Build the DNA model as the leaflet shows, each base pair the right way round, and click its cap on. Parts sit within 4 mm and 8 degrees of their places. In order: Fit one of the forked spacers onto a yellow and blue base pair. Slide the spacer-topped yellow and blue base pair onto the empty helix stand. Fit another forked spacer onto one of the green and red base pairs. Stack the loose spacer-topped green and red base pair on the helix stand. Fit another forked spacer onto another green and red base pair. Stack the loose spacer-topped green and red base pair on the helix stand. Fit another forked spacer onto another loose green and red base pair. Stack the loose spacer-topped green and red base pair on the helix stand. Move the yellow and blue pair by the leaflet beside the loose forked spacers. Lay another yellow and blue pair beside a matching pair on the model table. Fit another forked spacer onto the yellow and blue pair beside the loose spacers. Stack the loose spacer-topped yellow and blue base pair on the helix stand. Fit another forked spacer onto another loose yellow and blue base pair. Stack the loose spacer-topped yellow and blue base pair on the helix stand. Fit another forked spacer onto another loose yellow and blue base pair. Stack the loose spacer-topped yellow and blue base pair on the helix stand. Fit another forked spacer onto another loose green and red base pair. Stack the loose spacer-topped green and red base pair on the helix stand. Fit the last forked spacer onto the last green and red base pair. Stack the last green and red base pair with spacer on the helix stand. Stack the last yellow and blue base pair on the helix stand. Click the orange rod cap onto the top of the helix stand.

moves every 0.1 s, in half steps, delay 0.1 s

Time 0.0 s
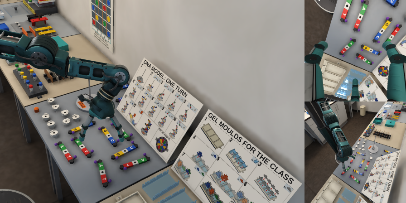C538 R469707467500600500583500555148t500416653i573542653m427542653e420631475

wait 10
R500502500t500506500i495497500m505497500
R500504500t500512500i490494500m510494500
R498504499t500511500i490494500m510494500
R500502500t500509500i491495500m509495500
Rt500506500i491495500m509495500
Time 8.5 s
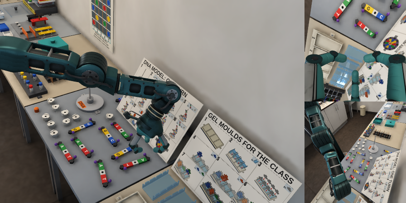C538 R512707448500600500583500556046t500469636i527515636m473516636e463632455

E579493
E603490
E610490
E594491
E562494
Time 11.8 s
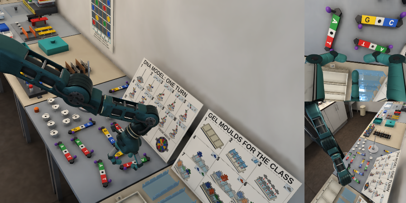C538 R493738456500600499598500520046t500469636i527515636m473516636e451652456

R461540597500556500500
R467520611500560500500
R466510612502562499500
R453502609502562499500
R437496602503562500500
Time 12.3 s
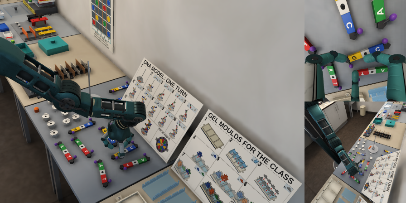C538 R483746482501600499595499469046t500469636i527516636m473516636e439665463

R425488594503558500500
R420482588503552500500
R427476587501546502500
R441474588501542502500
R467482595500540500500
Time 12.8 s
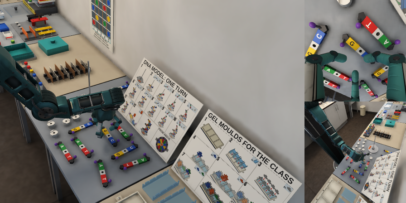C538 R464742506500600499571500429046t500469636i527516636m473516636e417680467

R491494601502540499500
R515506605502540499500
R527514605503540500500
R532514588501534502500
R529512567502526499500
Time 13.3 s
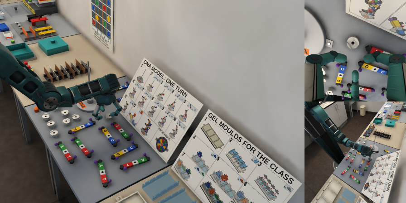C538 R464742532500600500542500409046t500469636i527516636m473516636e417678477

R519514539502514499500
R510516518502506499500
R504512505
hold
hold
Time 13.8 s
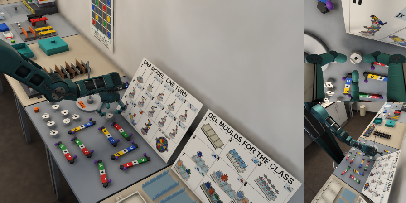C538 R467745539500600500533500406046t500469636i527516636m473516636e422672484

hold
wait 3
R491498492
R477496482
R456494469500498500500
R443492459500496500500
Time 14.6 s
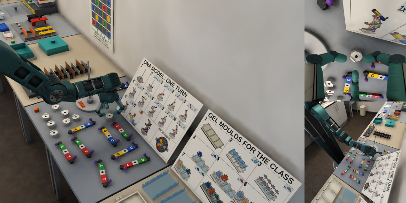C538 R465745538500600500533500406046t500469636i527516636m473516636e419675482

R448494463
R465496474
R485498489498498501500
hold
R500500500
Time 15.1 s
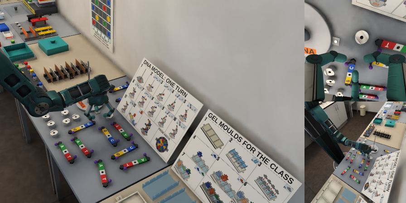C538 R455743530500600500535500406046t500469636i527516636m473516636e409683474

hold
R499500498
B501500500
B510500500
B524500500
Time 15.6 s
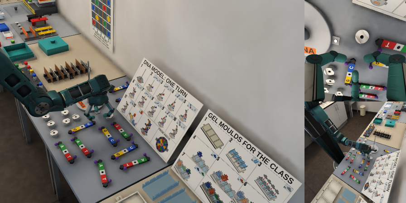C538 R455743530500600500535500406046t500469636i527516636m473516636e409682474

B536500500
B538500500
B528500499
hold
hold
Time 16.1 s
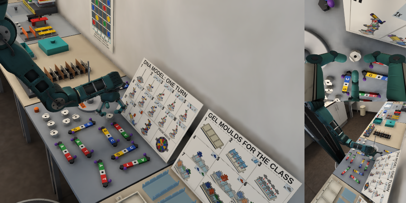C538 R469744539499600500535500406046t500469636i527516636m473516636e421682483

hold
hold
hold
hold
hold
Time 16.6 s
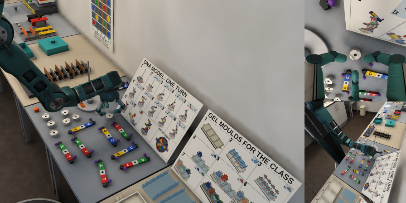C538 R467743538500600500535500406046t500469636i527516636m473516636e421682482

hold
hold
R495498497
R494504499
R497510500
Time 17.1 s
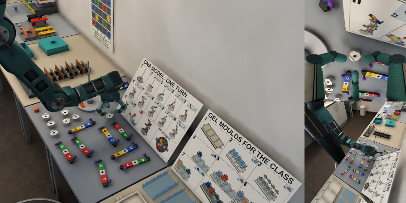C538 R467743538500600500535500406046t500469636i527516636m473516636e421683482

R498510501
R499506498
hold
R500500500
hold
